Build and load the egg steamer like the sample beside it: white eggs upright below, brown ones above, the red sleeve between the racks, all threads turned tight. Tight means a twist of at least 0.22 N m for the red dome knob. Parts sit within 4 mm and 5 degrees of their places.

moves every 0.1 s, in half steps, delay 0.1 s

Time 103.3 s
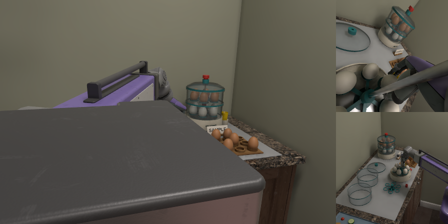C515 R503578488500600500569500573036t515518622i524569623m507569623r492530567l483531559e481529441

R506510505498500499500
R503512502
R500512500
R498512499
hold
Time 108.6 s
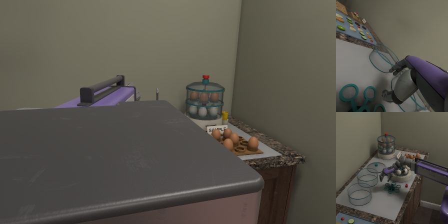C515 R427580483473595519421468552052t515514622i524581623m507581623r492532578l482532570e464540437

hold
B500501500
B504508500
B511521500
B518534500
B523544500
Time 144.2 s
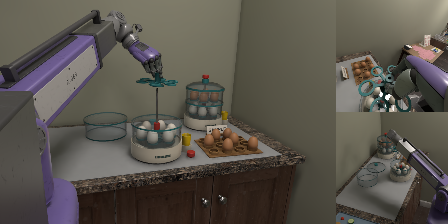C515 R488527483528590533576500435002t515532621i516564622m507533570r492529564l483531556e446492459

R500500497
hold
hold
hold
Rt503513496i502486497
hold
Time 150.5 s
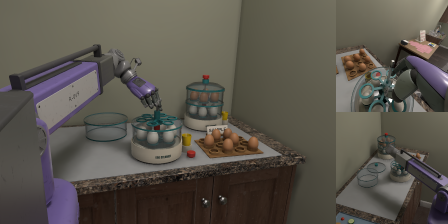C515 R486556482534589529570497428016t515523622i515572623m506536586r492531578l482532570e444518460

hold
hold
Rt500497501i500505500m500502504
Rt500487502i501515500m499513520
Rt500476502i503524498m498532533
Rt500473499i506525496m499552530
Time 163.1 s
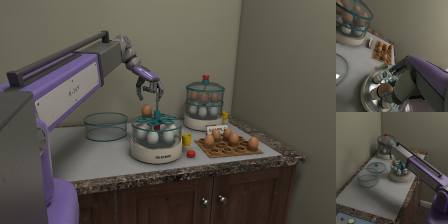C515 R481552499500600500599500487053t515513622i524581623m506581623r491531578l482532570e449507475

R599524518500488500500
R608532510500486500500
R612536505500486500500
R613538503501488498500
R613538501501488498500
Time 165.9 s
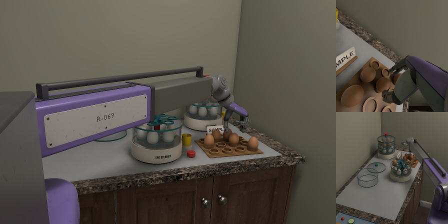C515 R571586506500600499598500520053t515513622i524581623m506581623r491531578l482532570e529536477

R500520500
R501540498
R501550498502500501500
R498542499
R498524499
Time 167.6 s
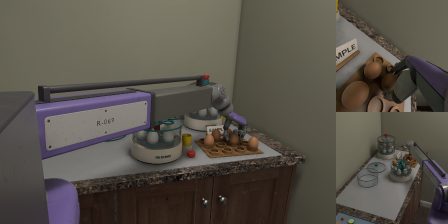C515 R572596506500600500598500520040t515516622i524571623m506572623r491531578l482532570e530544477

Rl502499496
Rt500505499m500496499r500499496l501499496
Ri499495500r500499496l501499496
Rr500499496l501499496
R498492499r500499496l501500497
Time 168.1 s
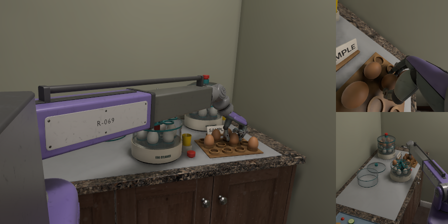C515 R572596506500600500598500520037t515519621i524570623m507570622r492530573l483531564e530544477

R497482498r500499496
R495464496
R491446496501498498500
R478432489500496500500t501506499i500497499m500497500r500500497
R457424480500494500500t501507499i500496499l500500499
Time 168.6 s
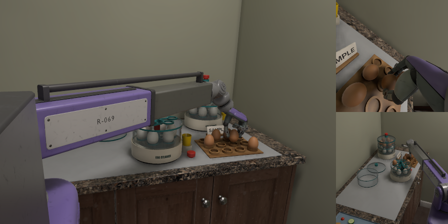C515 R571589506500600500598500521037t515518622i524569623m506570622r492529569l483531561e528537476

R436424471500494500500t501508499m500496499r500500497
R416436461500494500500t501509499r500500496l500500498
R406448456500494500500t501510499i499494500m500494499r500500496
R401456452500494500500i499494499l501500498
R398460452500494500500r500500497
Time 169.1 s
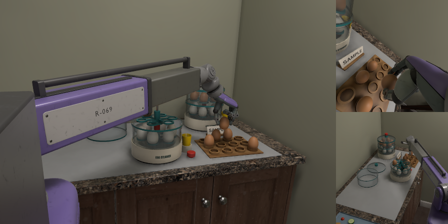C515 R556575499500600500597500525036t515518622i524569623m507569623r492529566l483531558e515526468

R397462454500494500500
R398462452499494502500
R398462452499494502500
R398464452499494502500
R397464454500494500500
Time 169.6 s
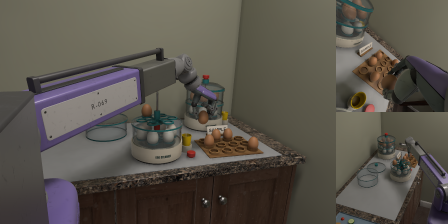C515 R532566488500600500595499530036t515518622i524568623m507569623r492529564l483531557e493519455

R400464454500494500500
R401466455499494502500
R412474458499494502500
R424482465499494502500
R442496474
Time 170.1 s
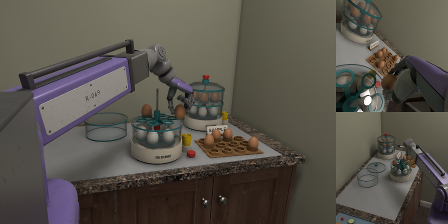C515 R506558477501600501594499535036t515518622i524568623m507569623r492529564l483531556e470513440

R461508482
R476514489
R489510494500498500500
hold
hold
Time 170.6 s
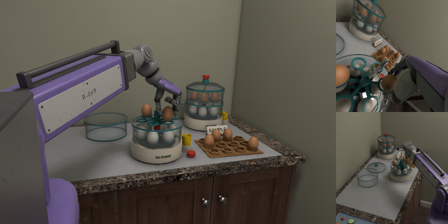C515 R499559473501600500593499537036t515518622i524568623m507569623r492529564l483531556e465514437

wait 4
R501500498
hold
hold
R500498500
hold
hold
R500506500
R503512500499500502500t502511498m499495498
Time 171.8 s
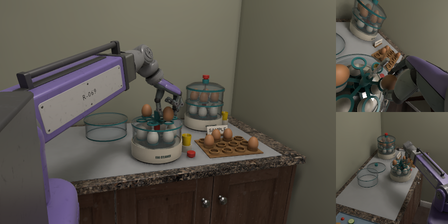C515 R499560474501600500593499537036t515518622i524568623m507569623r492529564l483531557e465514437

R504516501
R504512501
R502506501
hold
hold
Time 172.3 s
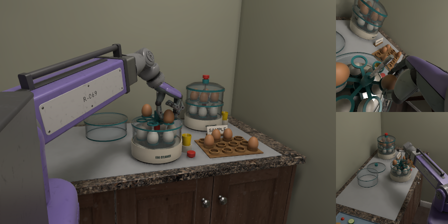C515 R500562474500600500593500537036t516518622i524568623m506568623r492529564l483531557e466517437

hold
Rt500505499i500498499m500498499r500500499
Rt500499500i500499500m500499500r500499500
Ri500501500m500501500r499500500
Rr500501500
R498500499t500499500i500501500m500501500r500501500
Ri500501500m500501500
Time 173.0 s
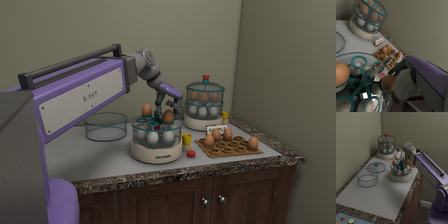C515 R500562474500600500593500537039t516516622i524569623m506570623r492529565l483531557e466517438

Rt500496500i500505500m500505500l500500501
Rt500494500i500512500m500511500r499500503l499500506
Rt499496500m500510500l500499507
Rt499499500r499501509l500501509
Rt499502500l500501505
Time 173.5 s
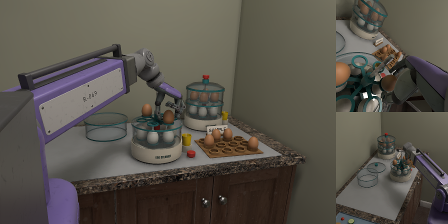C515 R500563474500600500593500537055t516511622i524580623m506580623r492529569l483530562e466517437

Rt500503500r500502506
R501488498r500501503l500501502
R501468498r500501503l500501505
R500448500
R502440501l500501503
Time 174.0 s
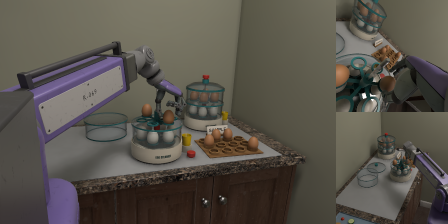C515 R500559474500600500593500537053t515513622i524581623m506581623r492531578l482532569e466515437

R511446508500496500500
R527462521500490500500
R549486535500480500500
R566508545500474500500
R577532551502468501500
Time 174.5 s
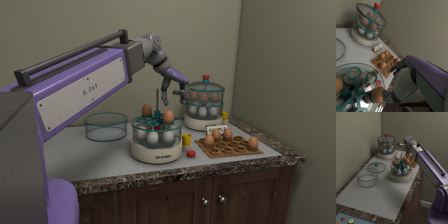C515 R506550479500600500589500545053t515514622i524581623m506581623r492531579l482532570e471506440

R583552553502464501500
R584568549501462498500
R580580546501462498500
R577586541501462498500
R575590540503462500500
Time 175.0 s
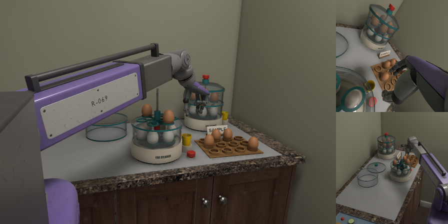C515 R527567492499600499570501572053t515514622i524582623m506581623r492531579l482532570e497519449

R571586536503464500500
R563578533503468500500
R551564526501474498500
R538550519501480498500
R524532511500486500500
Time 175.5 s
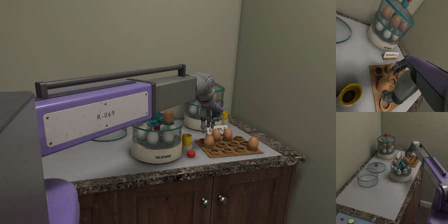C515 R541583499500600500551501586053t515514622i524582623m506581623r492531579l482532570e513532453

R511514506
hold
hold
hold
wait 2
R498520499
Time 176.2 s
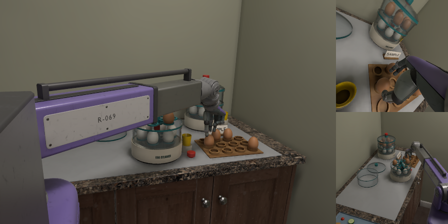C515 R543586500500600500547501588053t515514622i524582623m506581623r492531579l482532570e517536454

R500542500
R500552500
R500542500501500498500
R500524497
hold
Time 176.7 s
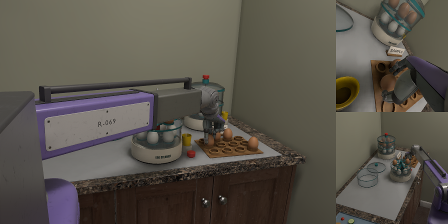C515 R543595500500600500547500588053t515514622i524582623m506581623r492531579l482532570e517543454

R498500499
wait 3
Rt500501500i500498500m500498500
Rt500505500i500494500m500494500
Rt500508500i500491500m500491500
Rt500510500i500489500m500490500
Rt500508500i500495500m500495500
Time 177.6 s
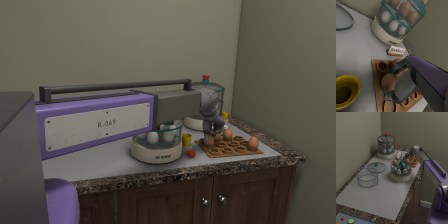C515 R543596500500600500547500588043t515518622i524576623m506576623r492531579l482532570e517544454

Rt500495500i500495500m500496500
Rt500500499i499499500m500498499r500500498
Rt500505497i499497499m500496498r500499496l501499497
Rt500507498i499497499m500496498l501499496
Rt500509498i500493499m500492498r500499496l502499496
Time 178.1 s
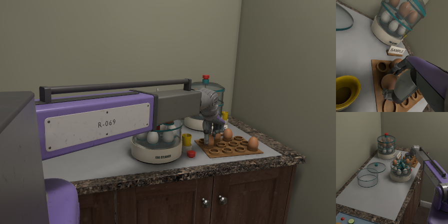C515 R543596500500600500547500588037t515518622i523570623m506571623r492531577l482532569e517544454

R500496497r500499496l502499496
R498486499m500493499r500499496l501499496
R496474495r500499496l501499496
R486458489500494500500r500499496l501499496
R473448477500488500500t501510499r500499496
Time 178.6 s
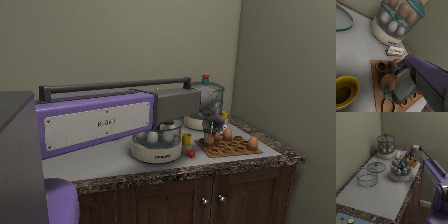C515 R543594500500600500547500588036t515518622i524568623m506569623r492529572l484530562e517542454

R456436462500478500500r500499496l500500498
R445428450500472500500i499496499r500499496
R438420443500468500500
R436416439500468500500r500500496l500501499
R437414437499468502500
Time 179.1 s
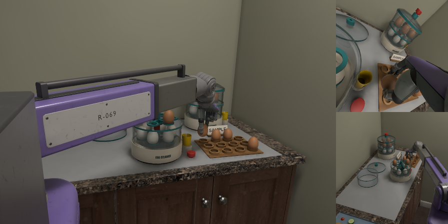C515 R533579491501600500531500595036t515518622i524568623m506569623r492528567l483530558e511530444

R437414437499468502500
R436414436499468502500
R434416435499468502500
R431422435499468502500
R425430437499468502500
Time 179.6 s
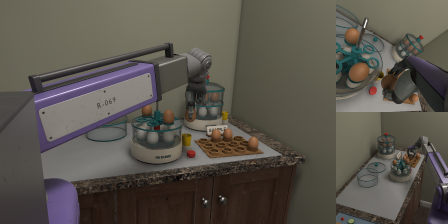C515 R518559476501600500506500600036t515518622i524568623m506569623r492528565l483531557e503513430

R415448443499468502500
R408470455499468502500
R405502473499470502500
R407526490499472502500
R421542508499474502500
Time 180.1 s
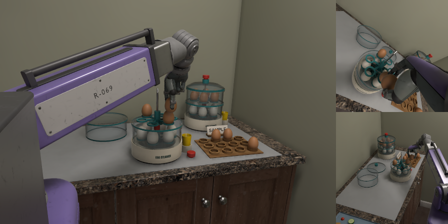C515 R498549464501600500480500598036t515518622i524568623m506569623r492528565l483531557e491506419

R440544520500478503500
R461538528500482503500
R475528526500488500500
R488514519500494500500
hold
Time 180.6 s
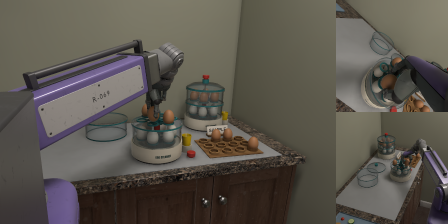C515 R484559469500600500463500593036t515518622i524568623m506569623r492528565l483531557e483514425

hold
hold
hold
R499508502
R499516502501500498500
R499520502
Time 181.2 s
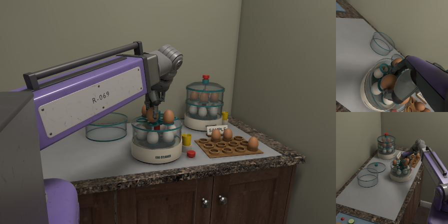C515 R484560470500600500463500593036t515518622i524568623m506569623r492528565l483531557e484514425

R499516502
hold
hold
hold
Rt500508499i500497500m500496499
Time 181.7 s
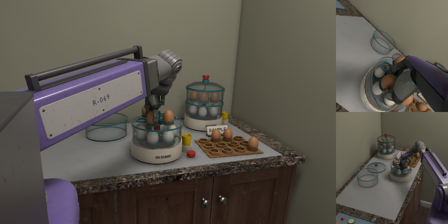C515 R484563470500600500463500593036t515518622i524568623m506569623r492528565l483531557e483517425

R500500500t500503500i500499500m500499500r500500499
Rt500499500i500501500m500501500r500500501
Rr499500500
Rt500499500i500501500m500501500r500500499
Rt500499500i500501500m500501500r500500499
Rt500497500i500503500m500503500
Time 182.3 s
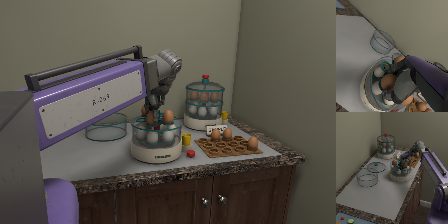C515 R484563470501600500463500593039t515516622i524570623m506570623r492528566l483531557e483517425

Rt500495500i500508500m500508500r500500503l500500502
Ri500510500m500510499r500501505l500500505
Rt500498499r500501505l500499507
Rt500501500m500504500l499501508
Rt500502500r499501503
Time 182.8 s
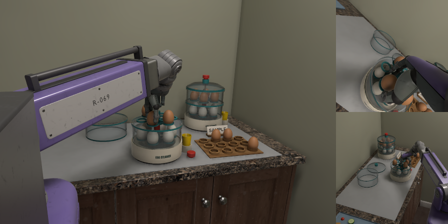C515 R484563470501600500463500593054t515512622i524580623m506581622r492529571l483530563e483517425

R498494499i500501500r499501503l500501504
R498476499r499501503l501501504
R500456500r500501503l501501502
R501446498r500501503l500501502
R503446492l500501502
